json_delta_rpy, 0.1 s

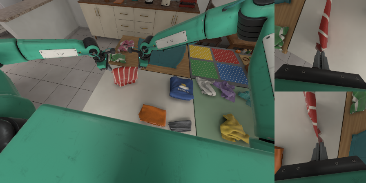R 622 107 1020, 16 26 -95, 94 24 23, 2. L 564 313 1018, 26 -14 -96, -94 -25 -21, 2. Base. Head 12 58. Camera 123 17 1501, 51 11 -85, 21 -98 0

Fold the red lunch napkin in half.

{"right": {"position": {"x": -7.8, "y": -2.1, "z": -6.5}, "rotation": {"roll": -0.1, "pitch": 0.9, "yaw": 0.0}, "grip": 0.00}, "left": {"position": {"x": -8.3, "y": -2.4, "z": -6.6}, "rotation": {"roll": -0.2, "pitch": 0.9, "yaw": 0.0}, "grip": 0.00}}
